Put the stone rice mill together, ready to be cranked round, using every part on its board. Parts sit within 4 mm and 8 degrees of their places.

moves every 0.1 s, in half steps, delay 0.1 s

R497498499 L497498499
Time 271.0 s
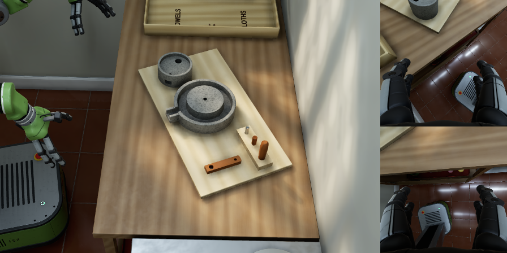C552 R413799471541590515499517401126t518426647i518574647m482574647r482426647e336777507 L422799604541580457435493424126t518574647i518426647m482426647r482574647e335786604

L497482499
L497454499
R498500501 L498452501
hold
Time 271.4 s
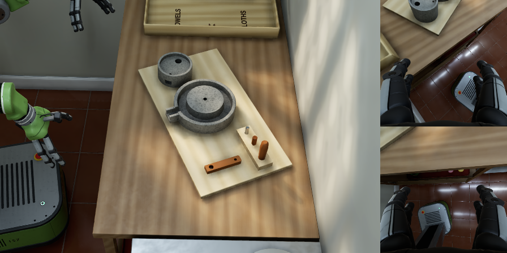C552 R413799471541590515499517401126t518426647i518574647m482574647r482426647e336777507 L422793604541580457435493424126t518574647i518426647m482426647r482574647e336784605

hold
hold
B502497499
L497498499 B508490497
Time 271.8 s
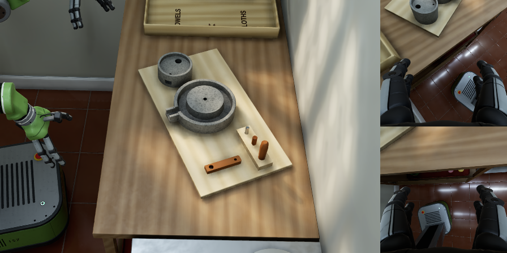C552 R413799471541590515499517401126t518426647i518574647m482574647r482426647e336777507 L422792604541580457435493424126t518574647i518426647m482426647r482574647e337782605

B517481493
B526471490
B533463488
B538456486
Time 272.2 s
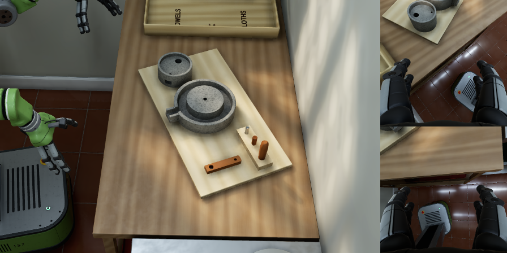C552 R420798463542590514497516401126t518426647i518574647m482574647r482426647e343777501 L432791596541580456433493426126t518574647i518426647m482426647r482574647e346782599

B541452484
B542450483
B542451483
B540453484
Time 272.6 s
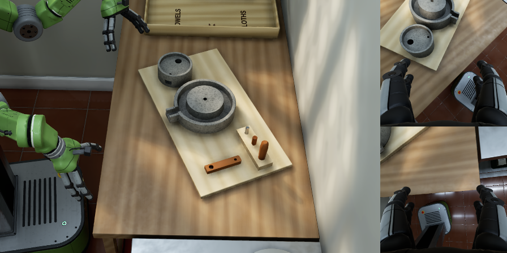C552 R439799441541590512492517402126t518426647i518574647m482574647r482426647e362777485 L458792573538581455430493429126t518574647i518426647m482426647r482574647e369782582

B536457486
B530464488
B524472490
B516482494
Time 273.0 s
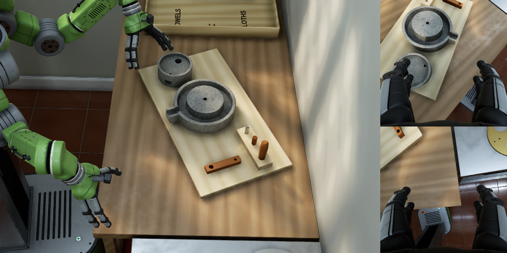C552 R453800422542590511488517402126t518426647i518574647m482574647r482426647e378777468 L477792553536581453427493432126t518574647i518426647m482426647r482574647e390782565

B508492497
hold
hold
hold
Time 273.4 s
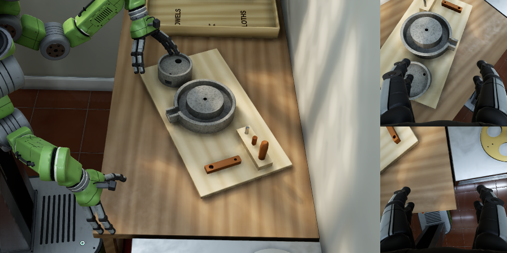C552 R455799419542590510487517402126t518426647i518574647m482574647r482426647e383777464 L480792550536581453427493432126t518574647i518426647m482426647r482574647e395782561

hold
hold
R520502477t500504500i500496500m500496500r500504500 L511508508503482501500
R540500459498500496500t500510500i500490500m500490500r500510500 L518516525507464501500
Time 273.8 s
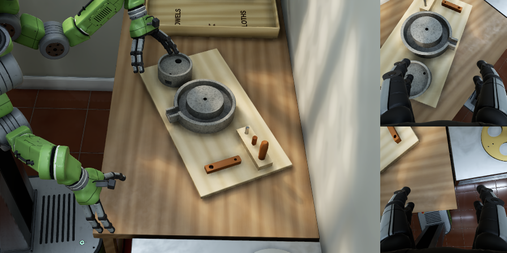C552 R455799419542590510487517402126t518426647i518574647m482574647r482426647e383777464 L480792550536581453427493432126t518574647i518426647m482426647r482574647e395782561

R564498457497500495500t500512500i500489500m500489500r500512500 L525522535509448500500
R582500468497500493500t500510500i500489500m500489500r500511500 L530526541507440497500
R598500498497500493500t500507500i500489500m500489500r500511500 L531528543506436493500
R606500532496502491500t500505500i500489500m500489500r500511500 L530528541505438491500
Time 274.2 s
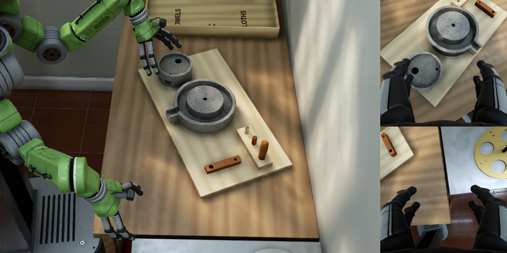C552 R471799411545589509488516402104t518440647i518560647m482560647r482440647e392779454 L487797559551582474459497409126t518574647i518426647m482426647r482574647e393786559

R600500566494502492500t500505500i500489500m500489500r500511500 L529526537504444489500
R589500586495500489500t500506500i500489500m500489500r500511500 L525522535501452488500
R578500596495500489500t500507500i500489500m500489500r500511500 L518518529501460488500
R576500599495500489500t500508500i500489500m500489500r500511500 L513514523500470491500
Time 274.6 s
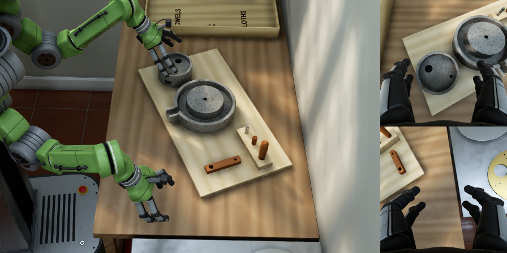C552 R492800424549587505489513401084t518447647i518547647m482547647r482453647e399782451 L494802567562579497496500400126t518574647i518426647m482426647r482574647e389790557

R573502603495500489500t500509500i500489500m500489500r500511500 L505506511499484494500
R573502603497500488500t500509500i500488500m500488500r500512500 L502502504501494497500
R573502603497500488500t500509500i500488500m500488500r500512500
R572500601495500489500t500509500i500487500m500487500r500513500
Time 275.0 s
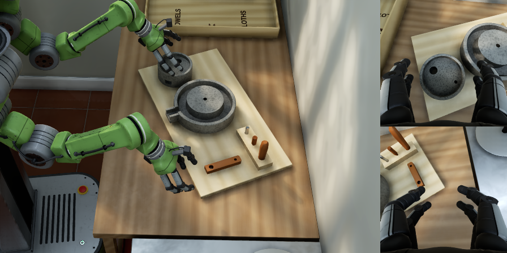C552 R508800445555584502489510401060t518457647i518534647m482534647r482467647e405784454 L495804569564577504506501400126t518574647i518426647m482426647r482574647e387791557

R571502604496500491500t500512500i500494500m500494500r500506500 L497498499
R571502604498500490500t500512499i500494499m500494499r500506499
R573502603497500488500t500513499
R576502599495500489500t500504499i500491498m500491498r500509498
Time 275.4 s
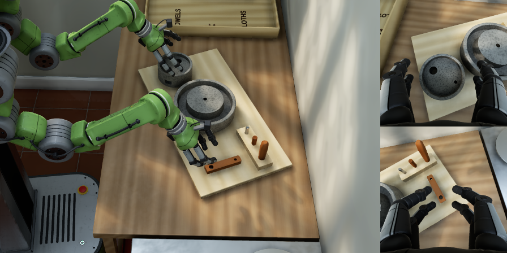C552 R524801466560580499489507401037t518471647i518524647m482524647r482476647e415783459 L495804569564577505506501400126t518574647i518426647m482426647r482574647e387791557

R580504595495500489500t500511497i500479493m500479493r500521493
R581506588495500489500t500503500i500500501m500500501r500500501
R577506579495500489500t500508498i500493498m500493498r500507498
R572506572495500489500t500498502i500511504m500511504r500489504
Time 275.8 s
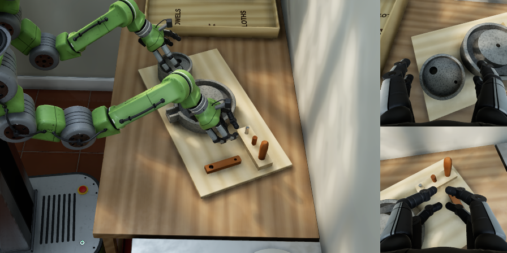C552 R541802485565576495489503401017t518480645i518514644m482514644r482487644e428779467 L495804569564577505506501400126t518574647i518426647m482426647r482574647e387791557

R562504561496500491500i500507502m500507502r500492502
R553504550498498492500
R541502540499498494500
R531502532497500495500
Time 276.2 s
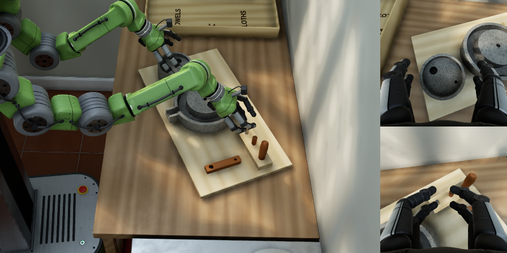C552 R555803497569572493489501401026t518479647i518521647m482521647r482479647e439773475 L495804569564577504506501400126t518574647i518426647m482426647r482574647e387791557

R517500516
R504500505
hold
R497498499
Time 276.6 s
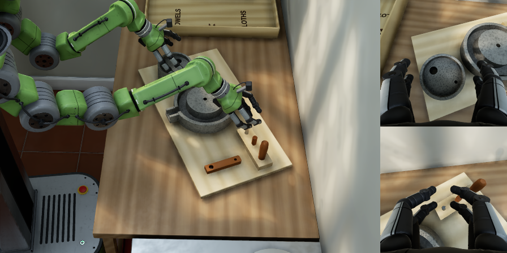C552 R558804500570571492489500401027t518478647i518521647m482521647r482478647e443770478 L495804569564577504506501400126t518574647i518426647m482426647r482574647e387791557

hold
hold
R497498499 L497498499
R496496500 L496498500
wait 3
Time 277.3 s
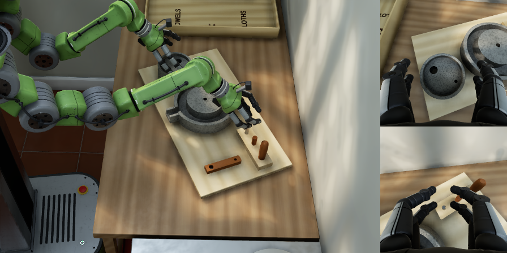C552 R558803501570571492489500401027t518478647i518521647m482521647r482478647e443770478 L495804569564577504506501400126t518574647i518426647m482426647r482574647e387791557

R498520496
R498540496
R496548497
R497540499
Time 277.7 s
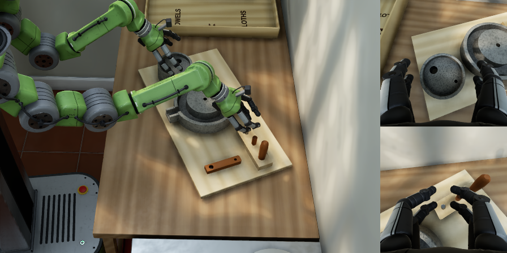C552 R558809500570571492489500401027t518478647i518521647m482521647r482478647e442771478 L495804569564577504506501400126t518574647i518426647m482426647r482574647e387791557

R497534499
R497524499
R497512499
hold
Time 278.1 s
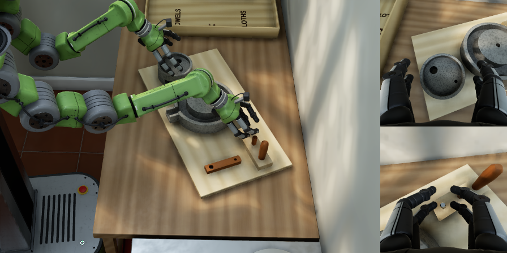C552 R558816500570571492489500401027t518478647i518521647m482521647r482478647e442773478 L495804569564577504506501400126t518574647i518426647m482426647r482574647e387791557

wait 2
Rm500492500r500509500
Rm500490500r500510500
Rr500510500
hold
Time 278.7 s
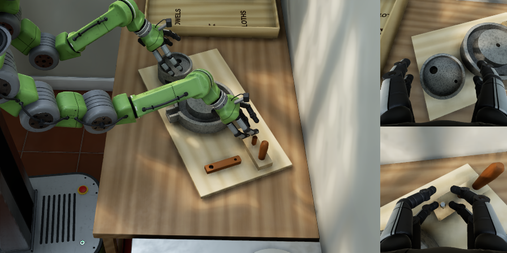C552 R558816500570571492489500401027t518478647i518521647m482516647r482484647e442773477 L495804569564577504506501400126t518574647i518426647m482426647r482574647e387791557

hold
Rm500497500r500504499
Rm500496499r500506498
Rm500495498r500507497
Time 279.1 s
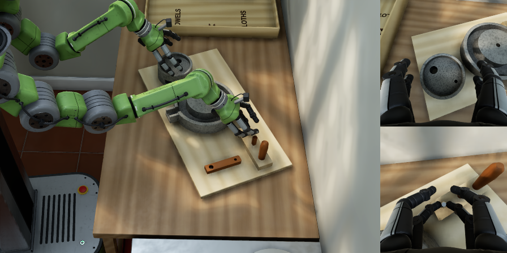C552 R558816500570571492489500401027t518478647i518521647m482513647r482487647e442773478 L495804569564577504506501400126t518574647i518426647m482426647r482574647e387791557

Rm500494497r500508496
Rm500493496r500508495
Rm500492496
hold
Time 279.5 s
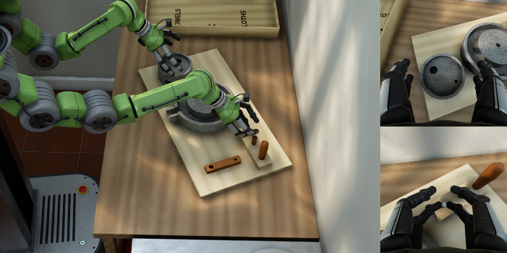C552 R558816500570571492489500401027t518478647i518521647m482512646r482488646e442773478 L495804569564577504506501400126t518574647i518426647m482426647r482574647e387791557

hold
hold
R497496499
hold
R497496499
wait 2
R497478499
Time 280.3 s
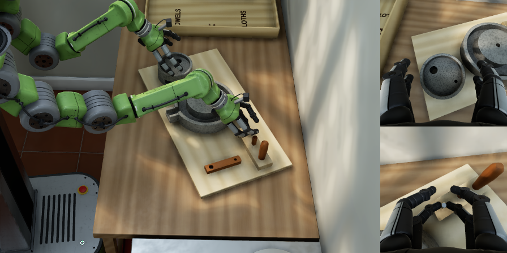C552 R558816500570571492489500401027t518478647i518521647m482512646r482488645e442773477 L495804569564577504506501400126t518574647i518426647m482426647r482574647e387791557

R497456499
R497432499502498499500
R493424503500496500500
R470432525500488500500
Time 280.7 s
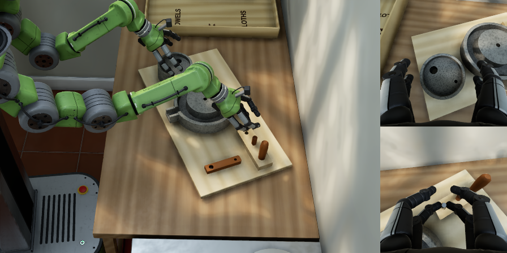C552 R558806500570571493490500401027t518478647i518521647m482512646r482488645e442772477 L495804569564577504506501400126t518574647i518426647m482426647r482574647e387791557

R442452550500480500500
R423472567500476500500
R420482573500476500500
R422490570500478500500
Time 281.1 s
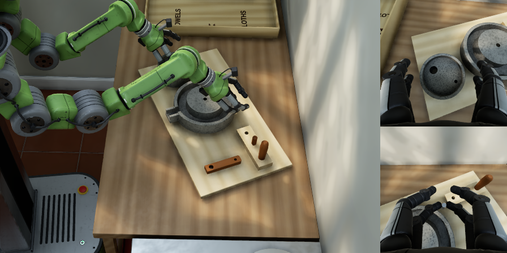C552 R546797512571571503504500400027t518478647i518521647m482512646r482488645e435774478 L495804569564577504506501400126t518574647i518426647m482426647r482574647e387791557

R431494564500480500500
R442496554501482502500
R451496545501484502500
R459496535500486500500
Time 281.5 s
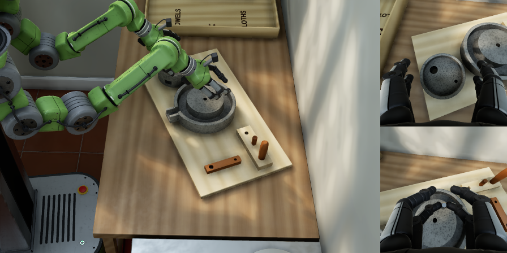C552 R532795525570571513518500402027t518478647i518521647m482512646r482488645e427777479 L495804569564577504506501400126t518574647i518426647m482426647r482574647e387791557

R468496526500490500500
R481496516
hold
hold
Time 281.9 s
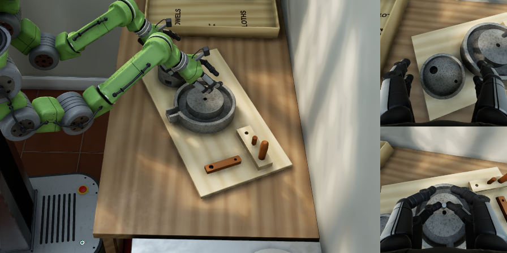C552 R527795530569571517524500403027t518478647i518521647m482512646r482488645e423778480 L495804569564577504506501400126t518574647i518426647m482426647r482574647e387791557

hold
hold
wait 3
R499500498
hold
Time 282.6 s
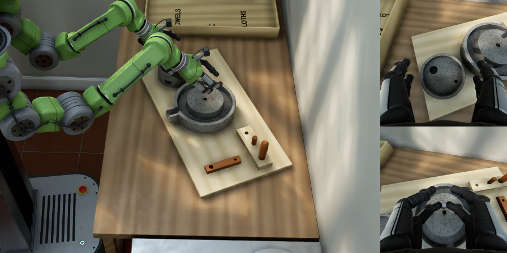C552 R527795530569571517523500403027t518478647i518521647m482512646r482488645e423778480 L495804569564577504506501400126t518574647i518426647m482426647r482574647e387791557

hold
hold
R490504498496500500500
R483510497490500498500
R480516496490500498500
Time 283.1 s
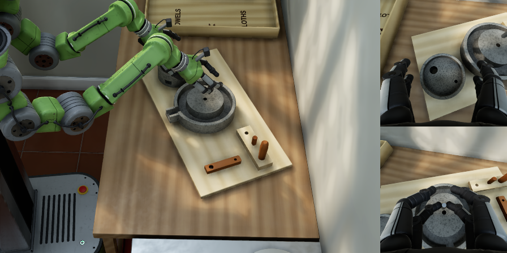C552 R527796530569571516523499403027t518478647i518521647m482512646r482488645e423778480 L495804569564577504506501400126t518574647i518426647m482426647r482574647e387791557

R485520496
R492518497497500499500
R497512499
R497508499
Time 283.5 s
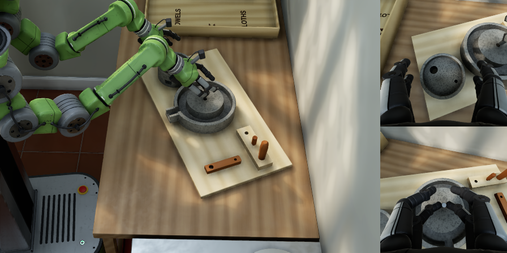C552 R524800529569571513523494403027t518478647i518521647m482512646r482488645e421780479 L495804569564577504506501400126t518574647i518426647m482426647r482574647e387791557

R497508499
R497508499
R497506499
R497504499
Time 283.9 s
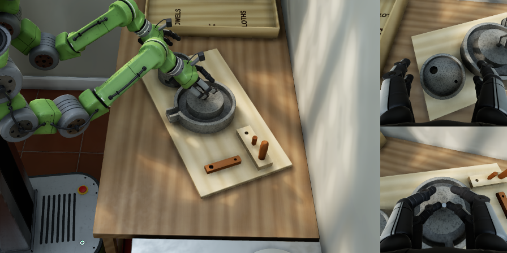C552 R524802529569571512523494403027t518478647i518521647m482512646r482488645e420781479 L495804569564577504506501400126t518574647i518426647m482426647r482574647e387791557

hold
hold
hold
R499508498
R499518498
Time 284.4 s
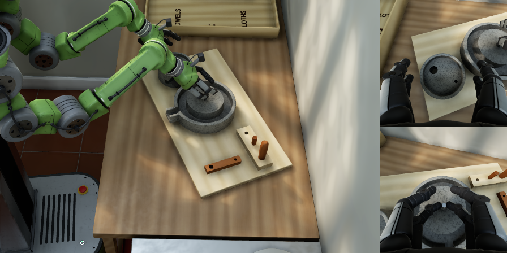C552 R524803529569571512523494403027t518478647i518521647m482512646r482488645e420781479 L495804569564577504506501400126t518574647i518426647m482426647r482574647e387791557

R497522499
R497520499
R497514499
hold
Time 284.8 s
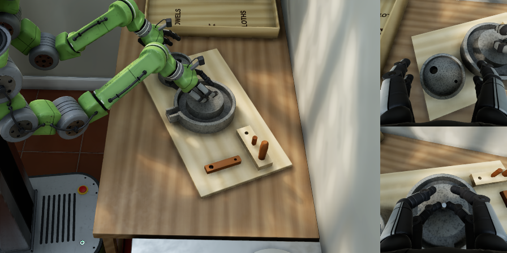C552 R524807529569571512523494403027t518478647i518521647m482512646r482488645e419782479 L495804569564577504506501400126t518574647i518426647m482426647r482574647e387791557

hold
Rt500499500i500501500m500510500r500490500
Rm500508498r500492498
Rm500508498
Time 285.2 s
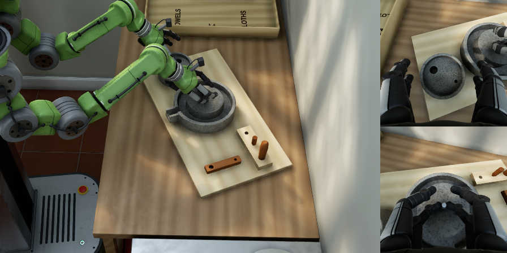C552 R524808529569571512523494403027t518478647i518522647m482513646r482487645e419782479 L495804569564577504506501400126t518574647i518426647m482426647r482574647e387791557

Ri500501500m500509500r500491500
Rm500505502r500495502
hold
Rm500500501r500500502
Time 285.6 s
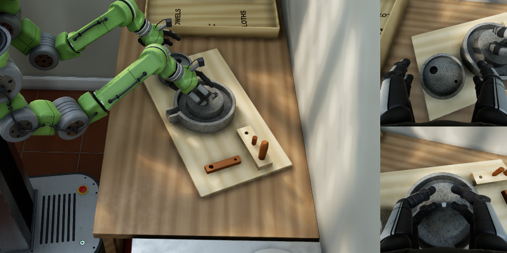C552 R524808529569571512523494403029t518478647i518523647m482523645r482477645e419782479 L495804569564577504506501400126t518574647i518426647m482426647r482574647e387791557

hold
hold
hold
R499470494 L497524499
R500444482501502502500 L498550501
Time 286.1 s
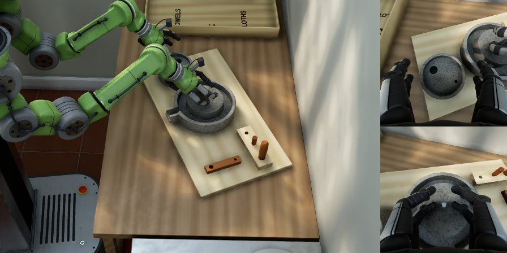C552 R524808529569571512524494403029t518478647i518523647m482524646r482477646e419782479 L495804569564577504506501400126t518574647i518426647m482426647r482574647e387791557

R505444449502506504500 L498558501
R508460414504510503500 L497552499
R512478386504512503500 L496544497
R513490372504512503500 L498530496
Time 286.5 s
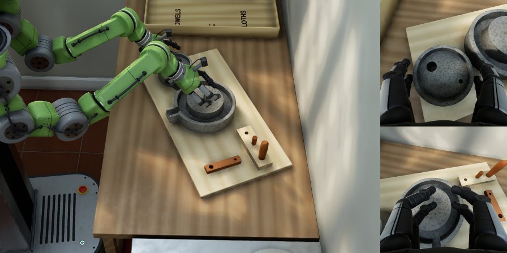C552 R526797517569572510519496402029t518478647i518523647m482523646r482477646e420781476 L495816569564577504506500400126t518574647i518426647m482426647r482574647e383793556

R514498370502512504500 L499516498
R514502374502512504500
R513512383501512502500
R512524395501512502500
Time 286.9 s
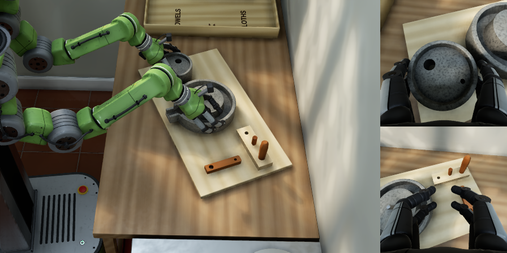C552 R529797489568573506511499401029t518478647i518523647m482523646r482477646e418782467 L495819569564577504506501400126t518574647i518426647m482426647r482574647e382794556

R508536414501510502500
R506542433501508502500
R502544453501508502500
R503536468
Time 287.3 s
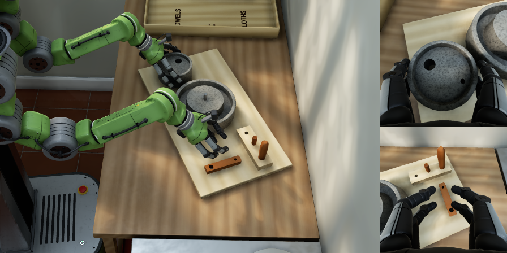C552 R531805472567575503504500400029t518478647i518523647m482523646r482477646e417784461 L495819569564577504506501400126t518574647i518426647m482426647r482574647e382794556

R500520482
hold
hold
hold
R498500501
